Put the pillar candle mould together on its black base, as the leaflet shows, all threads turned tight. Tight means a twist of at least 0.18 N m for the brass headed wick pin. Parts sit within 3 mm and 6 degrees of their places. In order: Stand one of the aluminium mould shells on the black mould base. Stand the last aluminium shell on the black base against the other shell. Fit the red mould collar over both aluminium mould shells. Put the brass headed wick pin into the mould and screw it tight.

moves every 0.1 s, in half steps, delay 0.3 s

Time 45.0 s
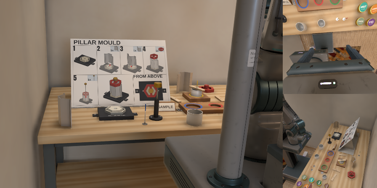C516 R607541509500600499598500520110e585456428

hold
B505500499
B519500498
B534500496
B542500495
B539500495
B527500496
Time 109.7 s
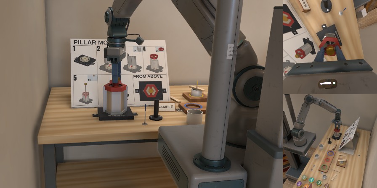C516 R481571532502600499485499401037e516476462

R500498500498398499500e519490519
R500498500499398502500
R500500500499396502500
R502500501499396502500
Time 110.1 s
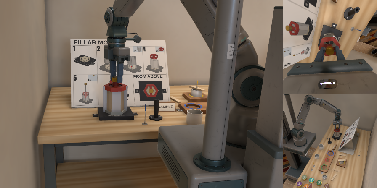C516 R481571532502600499558498418036e522472468

R500500500499398502500
R501500498498398499500e514494516
R500500500498398499500
R498498499499396502500
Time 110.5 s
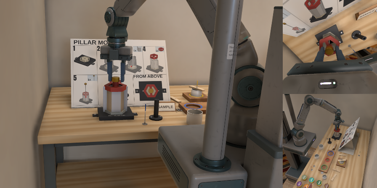C516 R481571533501600499600499492036e527470472

R500498500499396502500
R502500501499398502500
R500500500497398501500e511498513
R500500500497396501500
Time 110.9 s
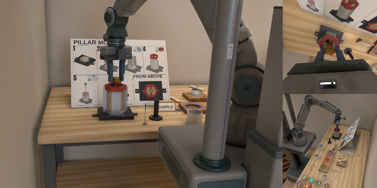C516 R481571532501600499577499564036e531469476

R498500499499396502500
R502500501499398502500
R503498499499398502500
R500498500499398502500
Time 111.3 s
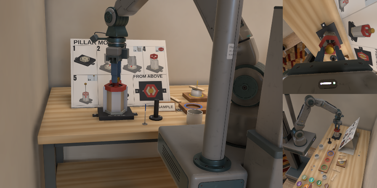C516 R481571532502600499510501599036e533468480

R500500500500396500500
R500502500500396500500
R500500500499398502500e510500511
R500500500499398502500
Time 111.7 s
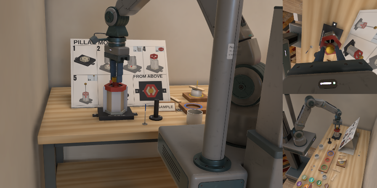C516 R481571533502600499438502579036e537468484

R500500500499402502492
R500500500499424502500
R502500501499452502500
R504498498500476500492
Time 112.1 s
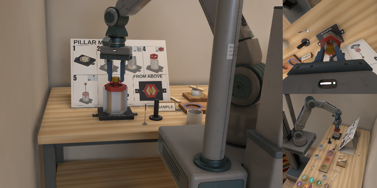C516 R481571532502600499401502513036e539468487

hold
hold
hold
R504498498498502499492
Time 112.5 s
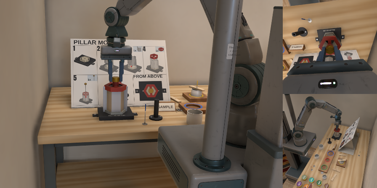C516 R480571533501600499402501482027e541468489

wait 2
R504500498501548498500
R504500498501594498500
R504500498499612497500
R504500498499612497500e480500479
R503500499499614497500
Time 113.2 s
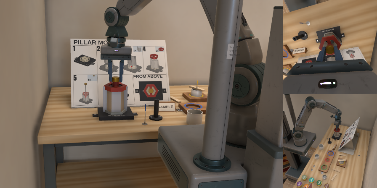C516 R480571533501600500400501504027e541468489

R503500499499614497500
R503500499499612497500
R503500499499610497500
R503500499499612497500
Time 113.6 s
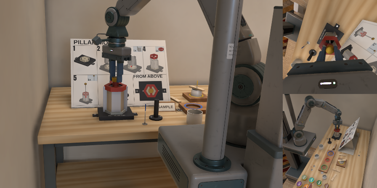C516 R480571533500600499428501569027e538468485

R502500501499612497500
R502500501499610497500e478506479
R502500501499610497500
R502500501501612498500
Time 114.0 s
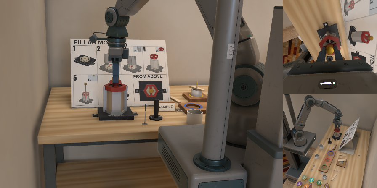C516 R480571532501600499513500599027e535468481

R503500502501612498500
R503500502502610497500
R503500502502610497500
R503500502502610497500e476508474
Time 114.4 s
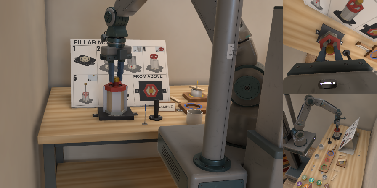C516 R480571532501600498576500565027e531469477

R505500503502610497500
R505500503502612497500
R505500503502608497500
R505500503502590497500
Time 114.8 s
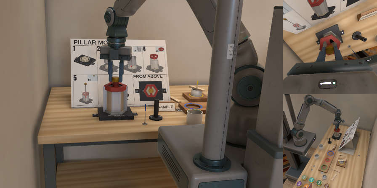C516 R480571532500600498598499479027e527470473

R504500500501568498500
R503500499499544497500
R501500498499528497500e487508490
hold
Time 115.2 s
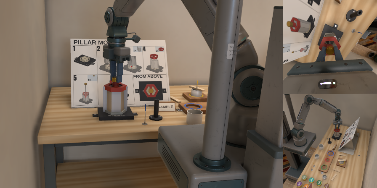C516 R481571533501600500560499420028e523472468

hold
R500500500499502502523
R498500499
R498500499500500500500
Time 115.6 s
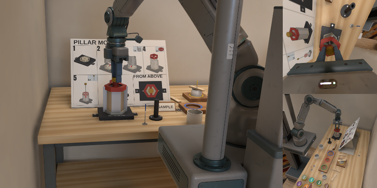C516 R481571533502600499546499411027e521473466

R500500500
R502496501500500500503
R502480501
R500460500500500500506
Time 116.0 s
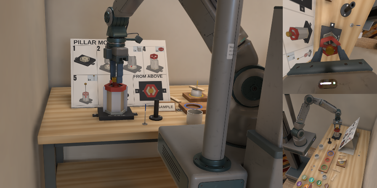C516 R481571532501600499545499411050e521473466

R501436498501500503500
R508420495501500503508
R524420484
R533434473500500500503
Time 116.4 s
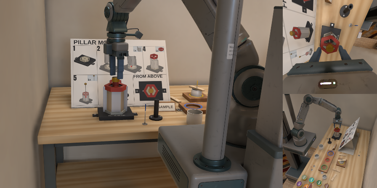C516 R481565532501600499545499411059e523472466

R534454471
R527472479
R513488489
R505498496500500500500
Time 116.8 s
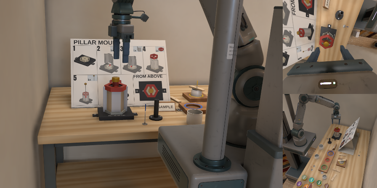C516 R486550528500600500545500411070e534465462

hold
hold
hold
hold
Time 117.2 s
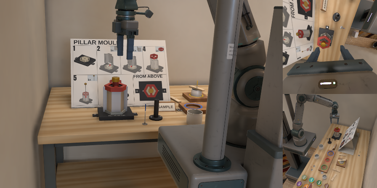C516 R488548526500600500545500411070e540462461

hold
hold
hold
hold
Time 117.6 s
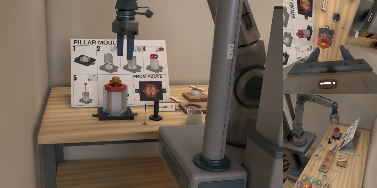C516 R488548526500600500545500411070e540462461

hold
hold
hold
hold
